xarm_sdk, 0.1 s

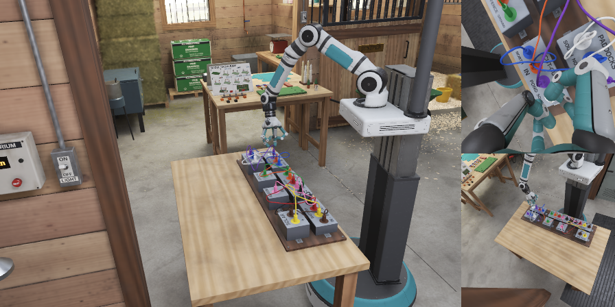R 482 -195 127, -6 39 -92, 31 -87 -39, 49, tips 0 28 100, 26 -8 108, 20 28 147, -20 28 147, -26 -8 108. Base. Camera 715 1541 891, 0 -91 -42, -100 2 -5
arm.set_servo_cartesian([481.8, -195.3, 127.1, -157.0, -3.7, 18.0])
arm.set_gripper_position(263)
arm.move_thumb(0.0, 28.1, 100.4)
arm.move_index(25.6, -7.9, 108.5)
arm.move_middle(20.4, 28.0, 146.9)
arm.move_ring(-20.2, 28.0, 147.0)
arm.move_little(-25.8, -8.5, 108.4)
base.move(0.0, 0.0, 0.0)

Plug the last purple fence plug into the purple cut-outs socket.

arm.set_servo_cartesian([482.2, -195.3, 132.4, -164.7, -3.0, 22.5])
arm.move_thumb(0.0, 28.1, 100.5)
arm.move_index(25.6, -8.2, 108.8)
arm.move_middle(20.7, 27.9, 147.0)
arm.move_ring(-20.1, 27.6, 146.6)
arm.move_little(-25.8, -8.4, 108.7)
base.move(0.2, 0.1, 0.0)
